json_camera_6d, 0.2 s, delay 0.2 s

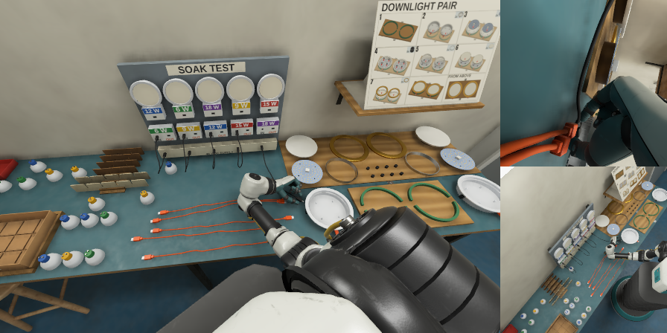R 192 125 817, 74 65 18, 46 -68 57, 13, tips 15 27 124, 15 67 125, 7 43 74, -10 40 66, -21 39 59. Base. Head -36 50. Camera 717, 0 -64 -77
{"arm": {"position": [0.192, 0.125, 0.817], "rotation": [-0.490, 0.338, 0.803, 0.464, -0.679, 0.569], "gripper": 0.013, "thumb": [0.015, 0.027, 0.124], "index": [0.015, 0.067, 0.125], "middle": [0.007, 0.043, 0.074], "ring": [-0.010, 0.040, 0.066], "little": [-0.021, 0.039, 0.059]}, "base": [0.000, 0.000, 0.000], "head": [-0.629, 0.868]}

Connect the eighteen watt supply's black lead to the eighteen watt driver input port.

{"arm": {"position": [0.192, 0.128, 0.818], "rotation": [-0.493, 0.337, 0.802, 0.463, -0.679, 0.569], "gripper": 0.009, "thumb": [0.015, 0.031, 0.125], "index": [0.016, 0.062, 0.125], "middle": [0.006, 0.043, 0.074], "ring": [-0.010, 0.040, 0.066], "little": [-0.021, 0.039, 0.059]}, "base": [0.000, 0.000, 0.000], "head": [-0.629, 0.868]}
